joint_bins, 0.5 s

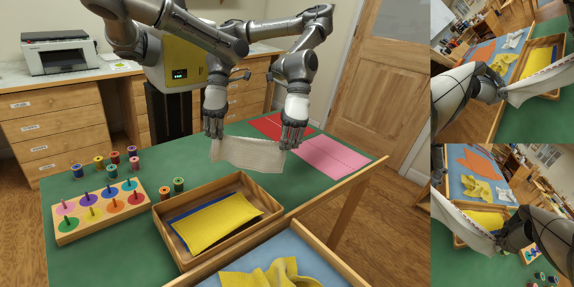R joints 114 46 -104 111 -99 85 -51, 546 -115 966, 0 0 -100, 74 -68 0, 0, tips 17 42 133, 26 52 135, 6 51 136, -11 51 131. L joints 98 51 -96 107 74 -40 45, 685 34 965, -1 0 -100, -74 67 1, 0, tips 19 -53 132, 24 -68 133, 6 -57 138, -11 -58 131. Torso joints 645. Base. Camera 1088 -484 1360, -70 47 -55, 54 84 4

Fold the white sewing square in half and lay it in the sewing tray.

127 163 118 143 105 99 80 0 128 128 128 128 128 128 128 128 128 128 128 128 128 117 131 141 89 98 201 0 128 128 128 128 128 128 128 128 128 128 128 128 128 128 128 128
